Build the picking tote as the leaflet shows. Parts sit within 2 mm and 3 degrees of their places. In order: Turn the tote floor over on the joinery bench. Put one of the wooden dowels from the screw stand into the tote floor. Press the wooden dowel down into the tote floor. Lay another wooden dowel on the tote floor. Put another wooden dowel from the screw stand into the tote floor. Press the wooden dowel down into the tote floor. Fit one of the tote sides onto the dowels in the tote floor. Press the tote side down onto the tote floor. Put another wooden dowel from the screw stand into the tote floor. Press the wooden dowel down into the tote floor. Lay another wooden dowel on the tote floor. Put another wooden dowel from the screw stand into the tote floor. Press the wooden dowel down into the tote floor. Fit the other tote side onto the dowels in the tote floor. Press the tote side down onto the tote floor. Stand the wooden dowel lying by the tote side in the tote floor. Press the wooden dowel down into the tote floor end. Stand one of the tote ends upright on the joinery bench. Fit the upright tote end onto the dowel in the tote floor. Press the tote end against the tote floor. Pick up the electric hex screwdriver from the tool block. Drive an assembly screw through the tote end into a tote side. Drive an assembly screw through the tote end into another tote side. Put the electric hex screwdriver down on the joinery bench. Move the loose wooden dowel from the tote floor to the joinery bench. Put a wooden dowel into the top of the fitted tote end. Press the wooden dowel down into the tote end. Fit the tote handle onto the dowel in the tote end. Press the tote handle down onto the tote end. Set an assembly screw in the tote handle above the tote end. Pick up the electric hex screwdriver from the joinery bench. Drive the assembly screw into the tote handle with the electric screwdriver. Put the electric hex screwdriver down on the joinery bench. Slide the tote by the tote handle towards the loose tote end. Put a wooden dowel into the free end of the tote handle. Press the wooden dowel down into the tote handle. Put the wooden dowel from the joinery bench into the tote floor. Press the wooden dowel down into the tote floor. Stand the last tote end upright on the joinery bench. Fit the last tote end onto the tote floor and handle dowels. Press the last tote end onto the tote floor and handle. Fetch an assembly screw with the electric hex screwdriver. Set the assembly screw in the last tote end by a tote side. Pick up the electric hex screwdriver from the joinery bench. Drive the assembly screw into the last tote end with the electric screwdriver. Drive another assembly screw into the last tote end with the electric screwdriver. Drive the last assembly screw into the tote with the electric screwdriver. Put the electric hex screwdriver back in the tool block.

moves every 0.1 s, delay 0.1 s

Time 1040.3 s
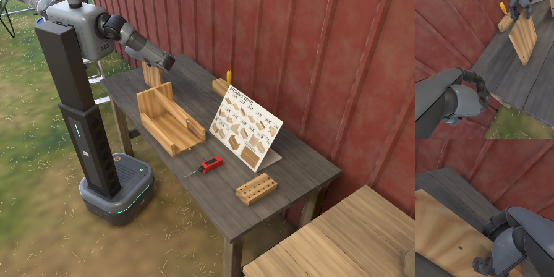C541 R407768741499600500577501564029t517524624i526571624m506568625r485569621e441716651 L312743810500600500400500491000t535423595i529390621m506460565r487463559e233658752

Rt500504500i500497500m500495500r500495500
Rt500504500i500497500m500495500r500495500
Rt500504500i500497501m500495500r500495500
Rt500504500i500497501m500495500r500495500
Rt500499500i500495500m500499500r500495500
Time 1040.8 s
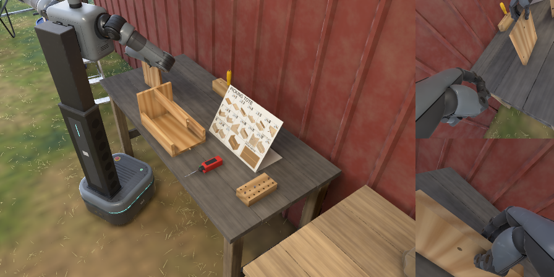C541 R407768741499600500577501564018t517529624i525566625m506561625r486561621e441716651 L312743810500600500400500491000t535423595i529390621m506460565r487463559e233658752

Ri499493500r500500499
Ri499494499r500501500
Rt500501500i499494500
Rt501511497i500494498m500497498r500499500
Rt503532488i499484493m500491496r500496498
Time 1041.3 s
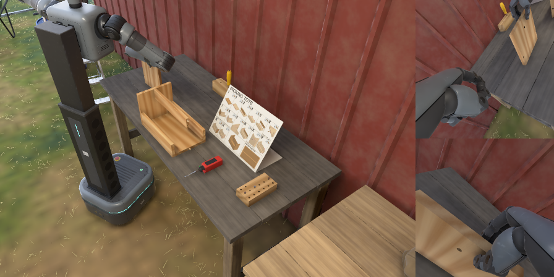C541 R407768741499600500577501564016t517527624i525559625m506561625r486561621e441716651 L312743810500600500400500491000t535423595i529390621m506460565r487463559e233658752

Rt507548474i498474486m500486493r501493497
Rt508550469i497469483m500484492r501493497
Rm500483492
hold
hold
hold
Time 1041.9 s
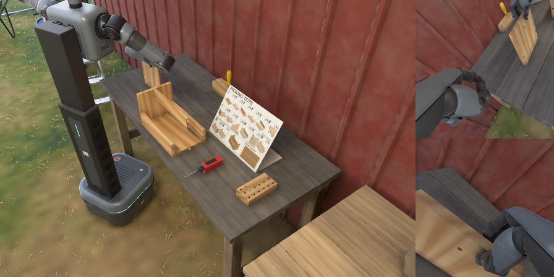C541 R407768741499600500577501564011t516532623i525559625m506559624r486559620e441716651 L312743810500600500400500491000t535423595i529390621m506460565r487463559e233658752

hold
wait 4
R499491500e504496503
R500482501
R502476502500499500500
R503472504500498500500
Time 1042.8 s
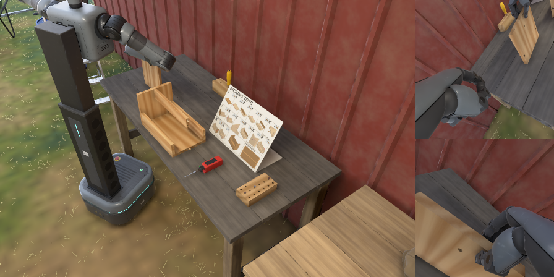C541 R407765741499600499577501564011t516532623i525559625m506559624r486559620e442715652 L312743810500600500400500491000t535423595i529390621m506460565r487463559e233658752

R505468507501497500500
R507465510501496500500
R509463511500495500500e511484508
R510462513500494500500e512482509
R510461513500494500500
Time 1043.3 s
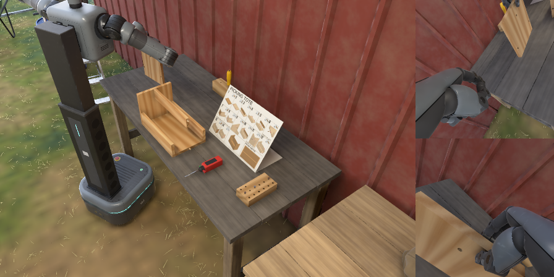C541 R410748745499600500573501569011t516532623i525559625m506559624r486559620e446709655 L312743810500600500400500491000t535423595i529390621m506460565r487463559e233658752

R509461512500494500500
R509461512501494500500
R509462512501494500500t510548470i497468482
R509462511501494501500
R509465511500495501500e507483509
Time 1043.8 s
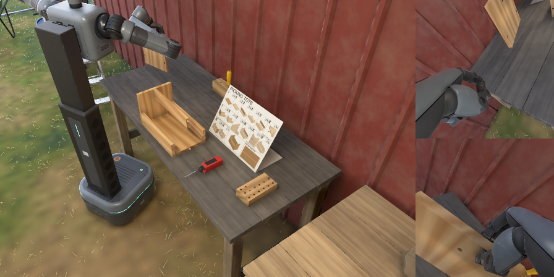C541 R415728753500600500564501577011t516532623i525559625m506559624r486559620e451701661 L312743810500600500400500491000t535423595i529390621m506460565r487463559e233658752

R508469510500495500500
R507472508501494500500
R507474507501493500500
R507476506501493500500
R507478505500492500500
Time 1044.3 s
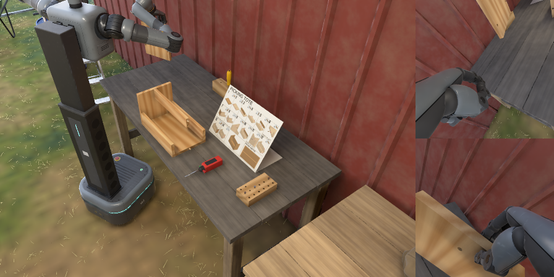C541 R420712758499600500555501584011t517532623i525559625m506559624r486558620e453694664 L312743811500600500400500491000t535423595i529390621m506460565r487463559e233658752

R507480505500491500500
R506482505501491500500
R506484503501490500500
R506485502500489501500
R506486501500488501500m500483491r500495499
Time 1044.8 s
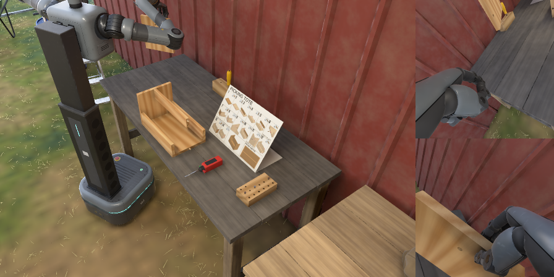C541 R423702761500600500540500592011t517532623i525559625m506559624r486558620e455690664 L312743811500600500400500491000t535423595i529390621m506460565r487463559e233658752

R505488501501487500500
R505491501501487500500
R506493499500486500500
R506494498500485500500r500494498
R505496498500484501500
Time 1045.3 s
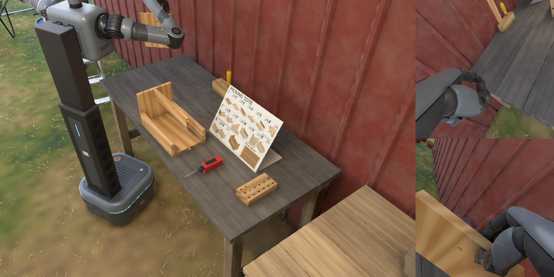C541 R427697762500600500516500599011t517532623i525559625m506559624r486558620e456687661 L312743810500600500400500491000t535423595i529390621m506460565r487463559e233658752

R505497497500483501500
R505498496500482500500
R505498495500481500500
R503498493500482500500
R502498492500483500500
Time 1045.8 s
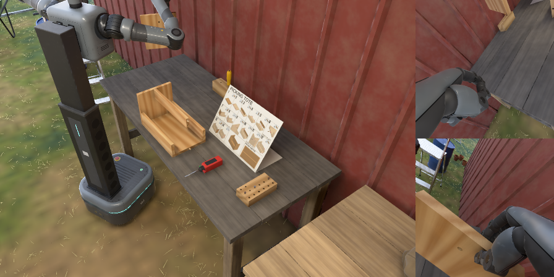C541 R430696760500600500482500598011t517532623i525559625m506559624r486558620e456687658 L312743810500600500400500491000t535423595i529390621m506460565r487463559e233658752

R501499491500484500500
R500499491500485501500
R499498490500486501500
R498498489500487500500
R498498487500488500500
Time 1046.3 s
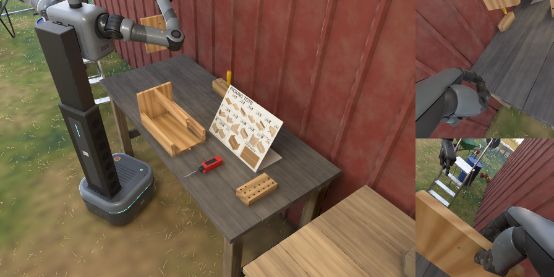C541 R430696755499600500454499589011t517532623i525559625m506559624r486558620e456688656 L312743810500600500400500491000t535423595i529390621m506460565r487463559e233658752

R497499486499489500500
R495499485499490500500
R494498483500491500500
R491498478500490500500
R488498473499489500500
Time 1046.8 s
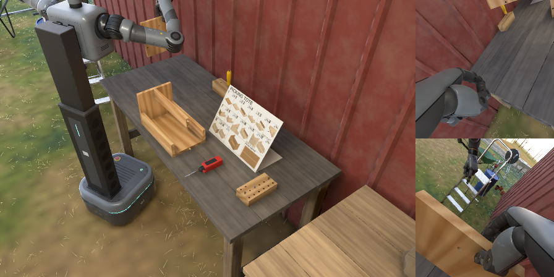C541 R428696748500600501436500577011t517532623i525559625m506559624r486558620e456689652 L312743810500600500400500491000t535423595i529390621m506460565r487463559e233658752

R486499469499488501500
R486499468499488501500
R491499479499492500500t507548470
R497499493499497500500
hold
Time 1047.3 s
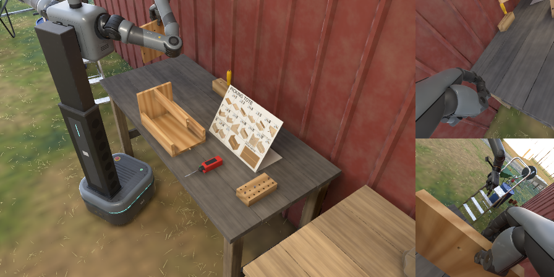C541 R422696733500600501422500563011t517532623i525559625m506559624r486558621e455690643 L312743810500600500400500491000t535423595i529390621m506460565r487463559e233658752

hold
L500500500
hold
B500500505
B500500515
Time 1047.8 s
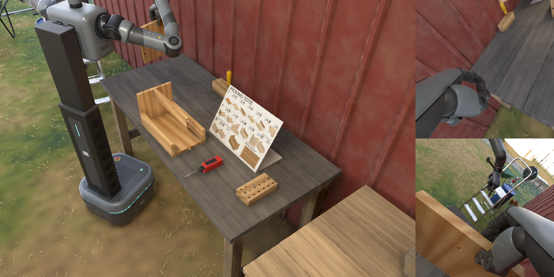C541 R422696733500600500422500563011t517532623i525559625m506559624r486558621e455690643 L312743810500600500400500491000t535423595i529390621m506460565r487463559e233658752

B500500528
R498498501 L498500500 B500500538
B500500547
R497498501 L497500500 B500500555
R498498500500499500500 B500500562
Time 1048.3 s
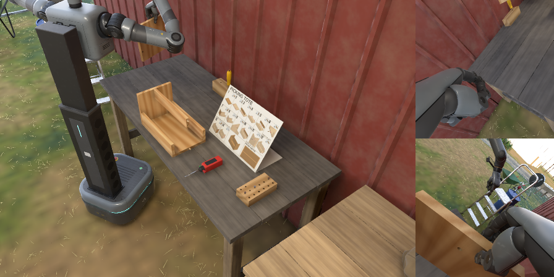C541 R412696745500600500415500552011t517532623i525559625m506559624r486558621e456690663 L293743807500600500402500479000t535423595i529390621m506460565r487463559e221658736

B500500568
B500500573
B500500577
L499500499 B500500580
B500500580
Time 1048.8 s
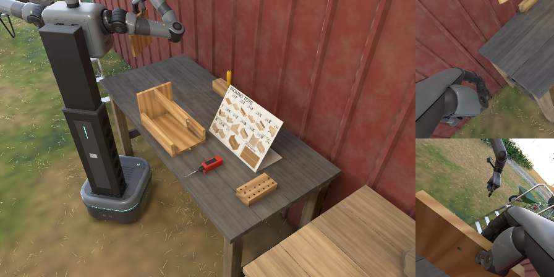C541 R390696763500600500405500530011t517532623i525559625m506559624r486558621e453690691 L259743795500600500410500456000t535423595i529390621m506460565r487463559e207658711

B500500579
B500500576
B500500573
B500500567
B500500561
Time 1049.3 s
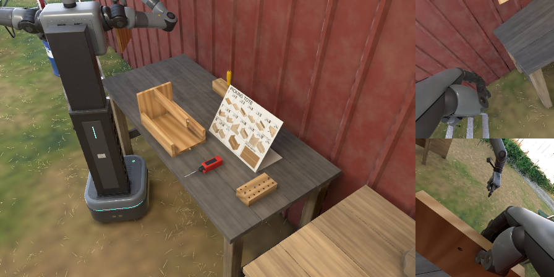C541 R358696776500600500400500501011t517532623i525559625m506559624r486558621e439690726 L224743769500600500427500432000t535423595i529390621m506460565r487463559e198658674

B500500554
B500500544
B500500534
R502499500 L501499501 B500500523
B500500513
